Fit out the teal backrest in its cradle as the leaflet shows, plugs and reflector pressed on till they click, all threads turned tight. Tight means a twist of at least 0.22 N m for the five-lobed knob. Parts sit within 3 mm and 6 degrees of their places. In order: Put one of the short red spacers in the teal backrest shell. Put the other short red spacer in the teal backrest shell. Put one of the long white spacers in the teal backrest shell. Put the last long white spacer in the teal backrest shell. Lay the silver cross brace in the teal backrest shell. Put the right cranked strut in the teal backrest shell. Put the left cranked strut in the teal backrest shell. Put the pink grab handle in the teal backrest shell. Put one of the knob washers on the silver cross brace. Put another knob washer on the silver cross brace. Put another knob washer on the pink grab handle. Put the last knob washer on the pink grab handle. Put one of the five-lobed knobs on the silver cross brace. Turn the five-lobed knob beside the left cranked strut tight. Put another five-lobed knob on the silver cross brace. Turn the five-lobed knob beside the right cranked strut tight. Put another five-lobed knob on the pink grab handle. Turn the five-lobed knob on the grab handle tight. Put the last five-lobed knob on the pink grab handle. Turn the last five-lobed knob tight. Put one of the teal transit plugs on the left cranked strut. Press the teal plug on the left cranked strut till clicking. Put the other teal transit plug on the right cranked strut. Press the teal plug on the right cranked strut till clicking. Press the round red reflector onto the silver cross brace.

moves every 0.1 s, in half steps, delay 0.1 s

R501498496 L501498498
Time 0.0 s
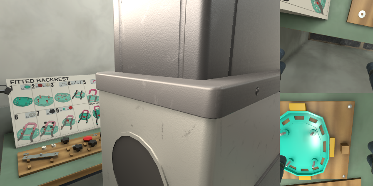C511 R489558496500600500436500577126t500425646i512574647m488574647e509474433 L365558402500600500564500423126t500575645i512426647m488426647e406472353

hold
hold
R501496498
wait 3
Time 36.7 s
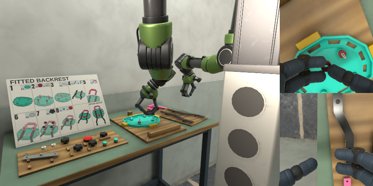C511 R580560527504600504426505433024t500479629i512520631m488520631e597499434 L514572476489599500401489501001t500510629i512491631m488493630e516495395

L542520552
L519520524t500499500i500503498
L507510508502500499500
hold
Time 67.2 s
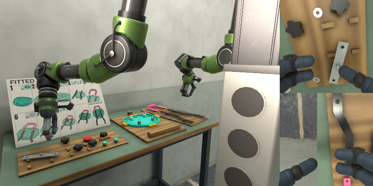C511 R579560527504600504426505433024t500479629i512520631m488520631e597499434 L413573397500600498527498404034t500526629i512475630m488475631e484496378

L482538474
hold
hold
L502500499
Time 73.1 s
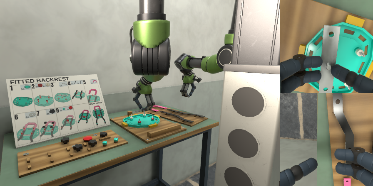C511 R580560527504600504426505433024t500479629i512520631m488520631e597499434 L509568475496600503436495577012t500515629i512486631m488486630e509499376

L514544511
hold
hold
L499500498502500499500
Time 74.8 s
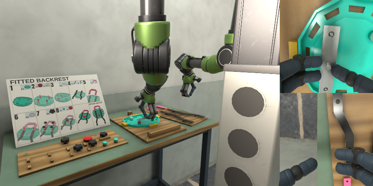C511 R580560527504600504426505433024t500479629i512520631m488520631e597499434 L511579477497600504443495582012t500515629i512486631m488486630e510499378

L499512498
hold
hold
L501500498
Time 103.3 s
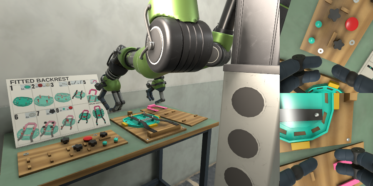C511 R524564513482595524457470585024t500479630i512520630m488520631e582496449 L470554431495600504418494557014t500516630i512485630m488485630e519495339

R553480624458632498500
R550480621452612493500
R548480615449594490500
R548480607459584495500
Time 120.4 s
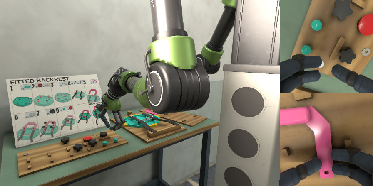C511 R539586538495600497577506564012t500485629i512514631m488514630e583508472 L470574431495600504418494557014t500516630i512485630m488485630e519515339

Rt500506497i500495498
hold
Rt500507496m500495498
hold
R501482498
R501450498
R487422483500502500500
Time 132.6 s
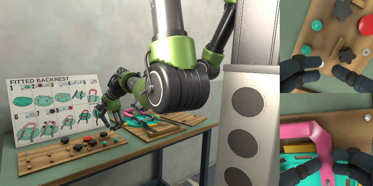C511 R503579507495600497581506559012t500485629i512515631m488515631e576513454 L470574431495600504418494557014t500516630i512485630m488485630e519515339

Rt500496500i500504500m500504500
Rt500495500i500505500m500505500
Rt500496500
hold
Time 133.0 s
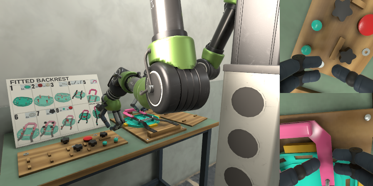C511 R503579507495600497581506559021t500481629i512519631m488519631e576513454 L470574431495600504418494557014t500516630i512485630m488485630e519515339

R502494499 L504502501
R512468499500492500500 L515512508
R530438497500478500500 L526524517
R570430498502444499500 L531530520
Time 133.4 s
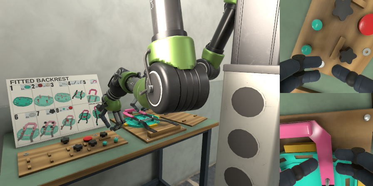C511 R503577507495600497579506560023t500480629i512520631m488520631e577514454 L471576432495600504418494557014t500516630i512485630m488485630e517515339

R610442497506418500500 L530528518
R638462493530414504500 L520518511
R645470489558426512500 L512508507
R629476485566436512500
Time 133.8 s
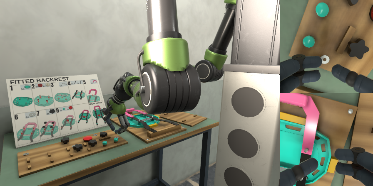C511 R523567507492599509544496590023t500480629i512520631m488520631e586517447 L475580435495600504418494557014t500516630i512485630m488485630e515516340

R608476485564440506500
R589480491555440496500
R579486494552440491500
R576488497546436487500 L498500501
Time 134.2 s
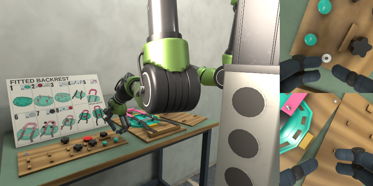C511 R538563506482592535516467593023t500480629i512520631m488520631e599520429 L476580435495600504418494557014t500516630i512485630m488485630e515516340

R576486495540430480500
R577486494536424475500
R577484494535422471500
R577486494528422467500
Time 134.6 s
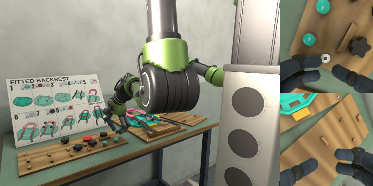C511 R551561506474584547475447581023t500480629i512520631m488520631e605519419 L475580435495600504418494557014t500516630i512485630m488485630e515516340

R576484497520424463500
R575484499513424459500
R575482499508424456500
R592480500499414446500
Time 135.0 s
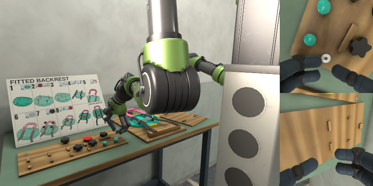C511 R564559505470584545433448553023t500480629i512520631m488520631e606518414 L475580435495600504418494557014t500516630i512485630m488485630e515516340

R613474500487404435500
R632470501471402429500
R642468500457410431500
R639470499457418446500
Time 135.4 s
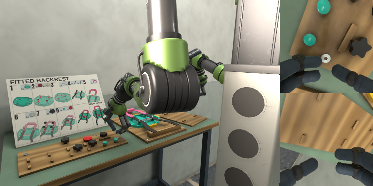C511 R583555505483596524402481510023t500480629i512520631m488520631e603519416 L475580435495600504418494557014t500516630i512485630m488485630e515516340

R631472499464422463500
R610476499477432480500
R587482498491442490500
R553488497497462497500
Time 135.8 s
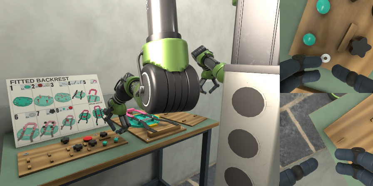C511 R604550505499600500405499469023t500480629i512520631m488520631e600519417 L475580435495600504418494557014t500516630i512485630m488485630e515516340

R526494497501478498500
hold
hold
hold
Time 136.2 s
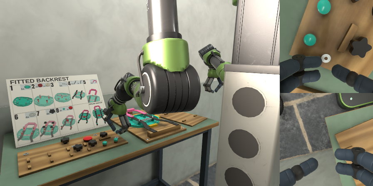C511 R609549504500600500410500456023t500480629i512520631m488520631e600518414 L475580435495600504418494557014t500516630i512485630m488485630e515516340

hold
hold
L500516500
L500532500
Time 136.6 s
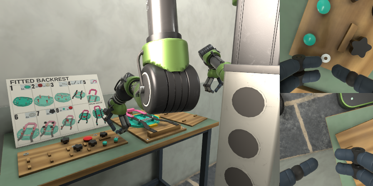C511 R609549504500600500410500456023t500480629i512520631m488520631e600518414 L475580435495600504418494557014t500516630i512485630m488485630e515516340

L500542500
L500538500
L500526500
hold
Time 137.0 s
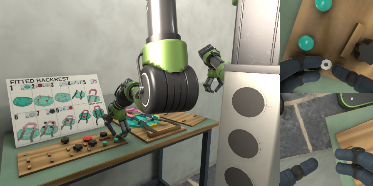C511 R609549504500600500410500456023t500480629i512520631m488520631e600518414 L475587436495600504418494557014t500516630i512485630m488485630e514516342

hold
Lt500496500i500504500m500504500
Lt500495500
R500498500 Lt500495500i500505500m500505500
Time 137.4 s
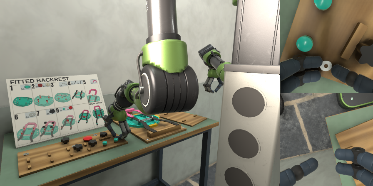C511 R609549504500600500410500456023t500480629i512520631m488520631e600518414 L475587436495600504418493557009t500514629i512488630m488487630e514516342

Lt500495500i500505500m500505500
Lt500495500i500499500m500505500
Lt500498500m500502500
Lt500498499i500502499m500501499
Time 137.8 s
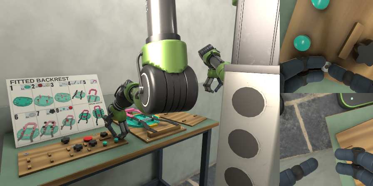C511 R609549505500600500410500456023t500480629i512520631m488520631e600518414 L475587436495600504418493557004t500511630i512489630m488490631e514516342

Lt500496497i500504499m500503498
Lt500495496i500505498m500504497
L503500495m500504498
L503496495
Lt500494497
hold
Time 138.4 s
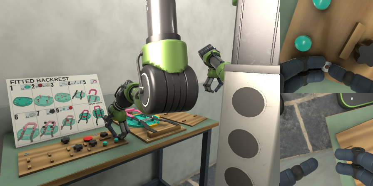C511 R609549505500600500410500456023t500480629i512520631m488520631e600518414 L475587435495600504418494557004t500511629i512490630m488491630e514516341

hold
L500498500
hold
hold
hold
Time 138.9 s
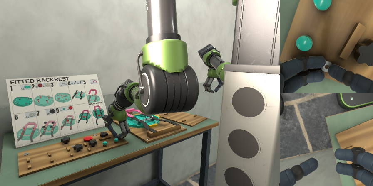C511 R609549505500600500410500456023t500480629i512520631m488520631e600518414 L475587436495600504418494557004t500511629i512490630m488491630e514516341

L502464501
L509430510
L533412542
L560422578
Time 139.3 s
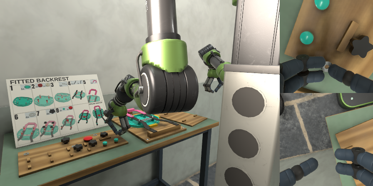C511 R609549505500600500410500456023t500480629i512520631m488520631e600518414 L477578437495600504418494557004t500511629i512490630m488491630e513516342

L582450611
L593474627500498500500
L596492628
L590500617
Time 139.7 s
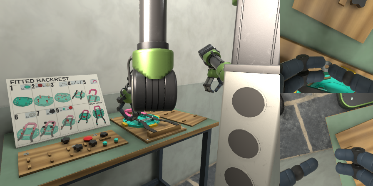C511 R609549505500600500410501456023t500480629i512520631m488520631e600518414 L491572457494600504418493557004t500511629i512490630m488491630e508519359

L569512588
L545524556
L522524525
L509514508
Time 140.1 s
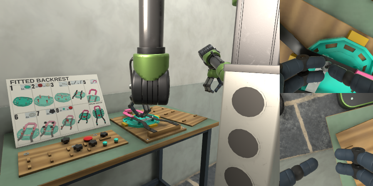C511 R609549505500600500410500456023t500480629i512520631m488520631e600518414 L501575470494600503418493557004t500511629i512490630m488491630e508519372

hold
hold
hold
hold
L500500500
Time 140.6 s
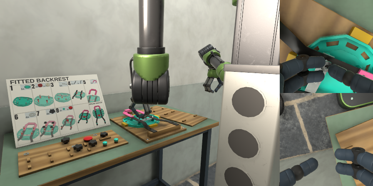C511 R609549505500600500410500456023t500480629i512520631m488520631e600518414 L501576470495600504418494557004t500511629i512490630m488491630e508519372

L500502500
L500506500
L499508498
L499510498
L499510498
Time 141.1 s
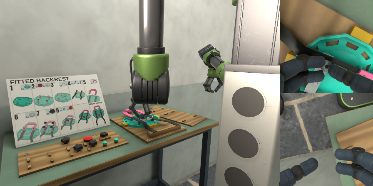C511 R609549505500600500410500456023t500480629i512520631m488520631e600518414 L501577470495600504418494557004t500511629i512490630m488491630e508519373

L499510498
L501508498
L499512498
L499498498
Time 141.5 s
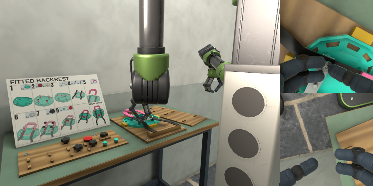C511 R609549505500600500410500456023t500480629i512520631m488520631e600518414 L501578470495600504418494557004t500511629i512490630m488491630e508519373

hold
Lt500495497i500505497m500503498
hold
hold
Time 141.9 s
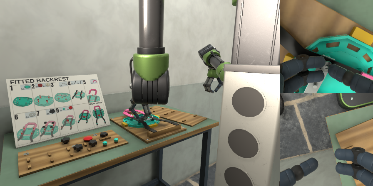C511 R609549505500600500410500456023t500480629i512520631m488520631e600518414 L501578470495600504418494557004t500511629i512490630m488491630e508519372

hold
hold
L501502498
L501504498
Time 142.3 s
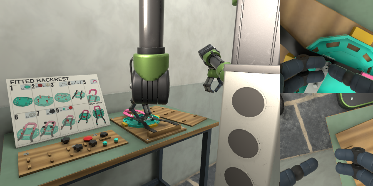C511 R609549505500600500410500456023t500480629i512520631m488520631e600518414 L501578470495600504418494557004t500511629i512490630m488491630e508519373

L501506498
L499506498
L499506498
hold
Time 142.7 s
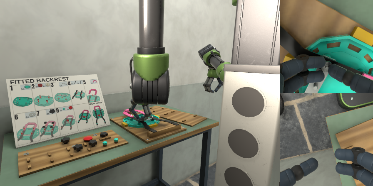C511 R609549505500600500410500456023t500480629i512520631m488520631e600518414 L501579470495600504418494557004t500511629i512490630m488491630e508519373

hold
L501502498
hold
hold
